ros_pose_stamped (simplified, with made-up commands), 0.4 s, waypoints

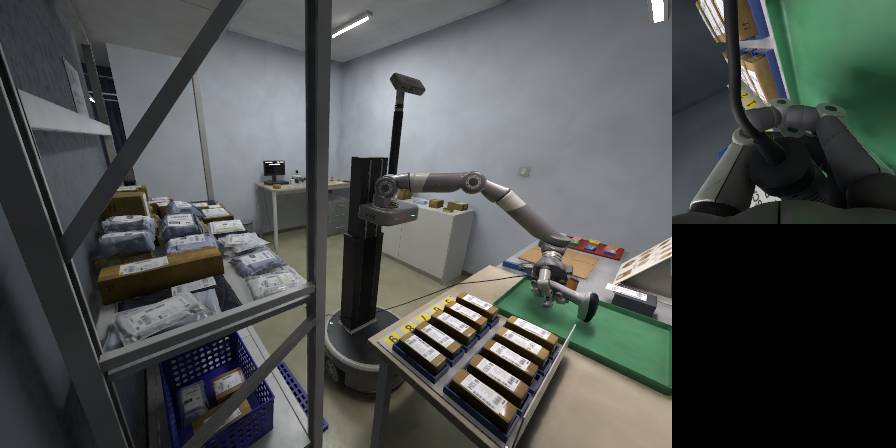R 777 79 934, 24 -82 -53, 28 58 -77, 0, tips 0 28 121, 30 -25 119, 0 21 178, -30 22 129. Base. Camera 946 -974 1434, -77 56 -31, 58 82 3
pose: {position: {x: 0.7772, y: 0.0792, z: 0.9340}, orientation: {x: 0.069, y: 0.871, z: -0.455, w: 0.172}}
gripper: {position: 0.0000}
thumb: {thumb_x: 0.0000, thumb_y: 0.0285, thumb_z: 0.1211}
index: {index_x: 0.0303, index_y: -0.0250, index_z: 0.1194}
middle: {middle_x: 0.0000, middle_y: 0.0213, middle_z: 0.1784}
ring: {ring_x: -0.0303, ring_y: 0.0218, ring_z: 0.1288}
base: {forward: 0.0000, left: 0.0000, turn_left: 0.000}

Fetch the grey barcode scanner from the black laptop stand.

pose: {position: {x: 0.7773, y: 0.0794, z: 0.9344}, orientation: {x: 0.070, y: 0.872, z: -0.453, w: 0.172}}
thumb: {thumb_x: 0.0000, thumb_y: 0.0282, thumb_z: 0.1176}
index: {index_x: 0.0303, index_y: -0.0248, index_z: 0.1194}
middle: {middle_x: 0.0000, middle_y: 0.0190, middle_z: 0.1777}
ring: {ring_x: -0.0303, ring_y: 0.0261, ring_z: 0.1259}
